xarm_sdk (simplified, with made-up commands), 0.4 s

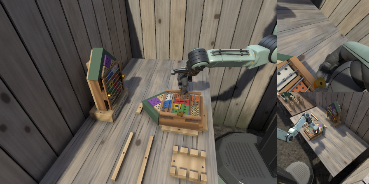R 586 23 114, -1 0 -100, 10 -100 0, 22, tips 20 34 149, 31 75 150, 8 76 150, -13 51 68. Base. Camera 698 751 637, 15 -79 -59, -99 -11 -10
arm.set_servo_cartesian([585.5, 23.2, 114.1, 179.8, 0.5, 5.6])
arm.set_gripper_position(165)
arm.move_thumb(20.3, 34.1, 148.6)
arm.move_index(30.6, 75.3, 150.0)
arm.move_middle(8.2, 75.8, 149.8)
arm.move_ring(-13.3, 51.3, 67.5)
base.move(0.0, 0.0, 0.0)

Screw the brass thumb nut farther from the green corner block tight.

arm.set_servo_cartesian([585.0, 23.5, 118.4, 180.0, 0.4, 43.9])
arm.set_gripper_position(242)
arm.move_thumb(20.3, 29.4, 148.6)
arm.move_index(30.3, 82.8, 149.8)
arm.move_middle(8.2, 81.8, 149.7)
arm.move_ring(-13.3, 49.8, 71.5)
